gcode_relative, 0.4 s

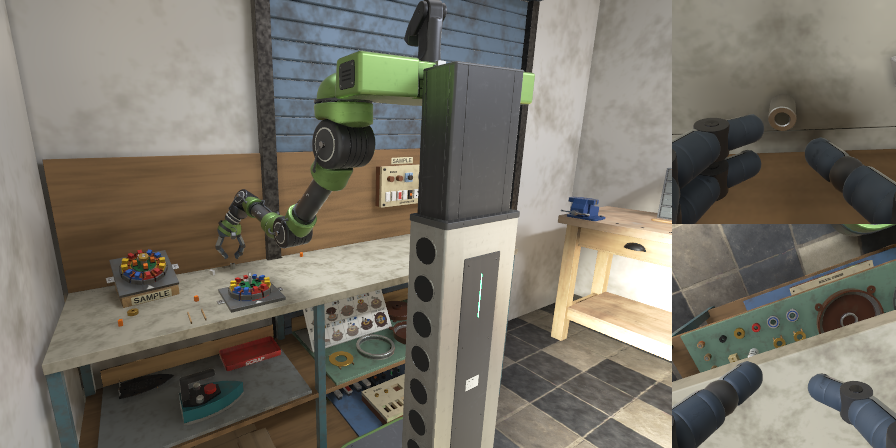R 268 -478 100, 0 0 -100, 24 97 0, 66, tips 0 -21 146, 12 104 128, -12 21 147. L 723 371 62, 16 -2 -99, 15 99 0, 24, tips 0 21 145, 12 -20 147, -12 -20 146. Base. Camera -701 689 519, 85 -48 -23, -50 -87 -1

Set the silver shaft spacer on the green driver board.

T1 G91 G1 X0.0 Y0.0 Z0.0 A0.0 B0.0 C0.0 S65.8
T2 G91 G1 X0.6 Y1.2 Z-33.9 A0.0 B0.0 C0.0 S24.3
